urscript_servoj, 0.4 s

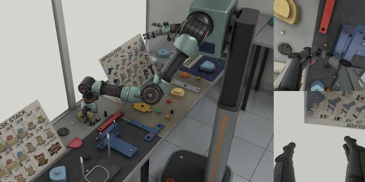R joints -30 9 138 0 -32 -89, 474 -245 1134, 97 4 -25, -7 99 -12, 126, tips 0 -75 146, 12 74 147, -12 74 147. L joints 19 26 71 25 -92 -9, 503 439 902, 0 0 -100, -100 2 0, 6, tips 0 12 144, 12 -12 146, -12 -10 146. Torso joints 867. Base. Camera -233 1464 2019, 34 -73 -59, -91 -42 0
servoj([-0.5250, 0.1509, 2.4035, -0.0073, -0.5517, -1.5538]) # right
rq_move(0) # right
set_thumb([0.000, -0.075, 0.146]) # right
set_index([0.012, 0.074, 0.147]) # right
set_middle([-0.012, 0.074, 0.147]) # right
servoj([0.3253, 0.4616, 1.2474, 0.4313, -1.6015, -0.1608]) # left
rq_move(243) # left
set_thumb([0.000, 0.012, 0.144]) # left
set_index([0.012, -0.012, 0.146]) # left
set_middle([-0.012, -0.010, 0.146]) # left
set_torso([0.867])
set_base([0.000, 0.000, 0.0000])

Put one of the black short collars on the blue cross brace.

servoj([-0.5228, 0.1510, 2.4020, -0.0071, -0.5533, -1.5537]) # right
servoj([0.1247, 0.7199, 1.5552, 0.7156, -1.6923, 0.4021]) # left
rq_move(255) # left
set_thumb([0.000, -0.007, 0.135]) # left
set_index([0.012, 0.003, 0.140]) # left
set_middle([-0.012, 0.005, 0.140]) # left
set_base([0.000, 0.000, -0.0002])
